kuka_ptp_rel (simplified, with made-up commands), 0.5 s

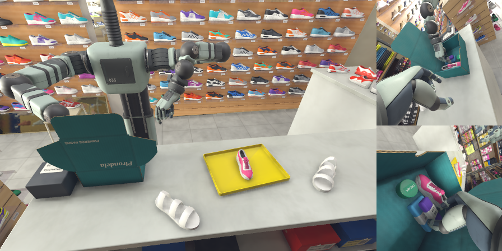R joints 93 22 75 85 38 -10 -117, 534 17 42, 22 1 -98, -1 100 0, 12, tips 13 21 104, 13 54 105, 5 38 52, -8 36 47. L joints 121 74 79 126 62 -14 -78, 417 225 185, 0 0 -100, -64 76 0, 27, tips 12 -12 104, 13 -67 105, 5 -37 62, -9 -34 55. Torso joints 834. Base. Camera 1013 263 586, -80 7 -59, 9 100 -1

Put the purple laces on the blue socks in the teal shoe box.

R: PTP_REL {A1 -0.62, A2 -0.31, A3 -0.48, A4 -0.62, A5 -0.68, A6 0.11, A7 -0.43}
R: GRIP(0.0)
L: GRIP(27.2)
